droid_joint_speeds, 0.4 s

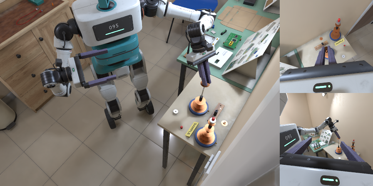R joints 29 23 9 123 -69 88 -13, 368 -91 395, 3 100 -7, 97 -5 -24, 128. L joints 68 57 -47 112 -119 99 51, 540 321 248, 49 8 -87, 17 -99 0, 12. Torso joints 392. Base. Camera 1034 -142 1074, -56 14 -82, 36 93 -8

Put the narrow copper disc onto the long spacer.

[0.00, 0.00, 0.00, -0.01, 0.00, 0.00, -0.01, 0.00, -0.03, -0.01, -0.02, -0.01, -0.02, -0.05, -0.01, 1.00, 0.000, 0.000, 0.000, 0.000]
